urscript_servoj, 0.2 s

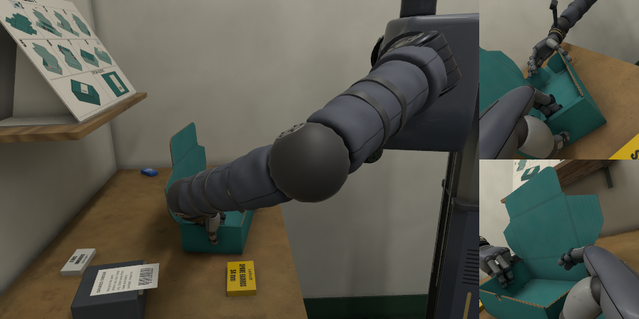R joints 5 21 -26 93 105 -34 -28, 478 -3 64, -5 92 -38, 91 20 37, 96, tips -3 -16 118, 21 97 125, 5 98 125, -12 122 115, -31 109 99. L joints 62 62 -91 94 131 -42 -83, 466 213 46, 4 -23 -97, -13 96 -23, 14, tips 15 -35 123, 23 -64 125, 5 -64 125, -10 -43 57, -22 -42 51. Torso joints 724. Base. Camera 174 928 487, 29 -91 -31, -96 -29 -4
servoj([0.0881, 0.3581, -0.4499, 1.6173, 1.8270, -0.5995, -0.4857]) # right
rq_move(0) # right
set_thumb([-0.003, -0.016, 0.118]) # right
set_index([0.021, 0.097, 0.125]) # right
set_middle([0.005, 0.098, 0.125]) # right
set_ring([-0.012, 0.122, 0.115]) # right
set_little([-0.031, 0.109, 0.099]) # right
servoj([1.0814, 1.0887, -1.5841, 1.6479, 2.2864, -0.7280, -1.4517]) # left
rq_move(217) # left
set_thumb([0.015, -0.035, 0.123]) # left
set_index([0.023, -0.064, 0.125]) # left
set_middle([0.005, -0.064, 0.125]) # left
set_ring([-0.010, -0.043, 0.057]) # left
set_little([-0.022, -0.042, 0.051]) # left
set_torso([0.724])
set_base([0.000, 0.000, 0.0000])

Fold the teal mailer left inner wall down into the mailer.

servoj([0.0906, 0.3598, -0.4528, 1.6089, 1.8259, -0.5994, -0.4732]) # right
set_thumb([-0.005, -0.014, 0.118]) # right
set_ring([-0.016, 0.118, 0.117]) # right
set_little([-0.032, 0.114, 0.095]) # right
servoj([1.0783, 1.0910, -1.5788, 1.6427, 2.2964, -0.7327, -1.4591]) # left
rq_move(255) # left
set_thumb([0.018, -0.061, 0.112]) # left
set_index([0.021, -0.047, 0.119]) # left
set_middle([0.005, -0.048, 0.117]) # left
